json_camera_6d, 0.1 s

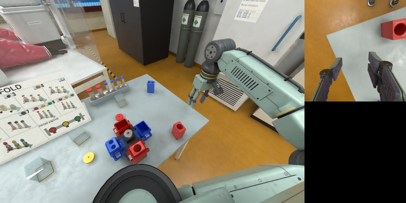R 224 0 541, 0 69 72, -95 23 -22, 53. Base. Head -17 46. Camera 549, 0 -70 -72
{"arm": {"position": [0.224, 0.000, 0.541], "rotation": [0.316, 0.686, -0.656, -0.949, 0.227, -0.220], "gripper": 0.053}, "base": [0.000, 0.000, 0.000], "head": [-0.298, 0.801]}

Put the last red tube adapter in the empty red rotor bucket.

{"arm": {"position": [0.190, 0.033, 0.521], "rotation": [0.381, 0.668, -0.639, -0.924, 0.274, -0.266], "gripper": 0.053}, "base": [0.000, 0.000, 0.000], "head": [-0.297, 0.801]}
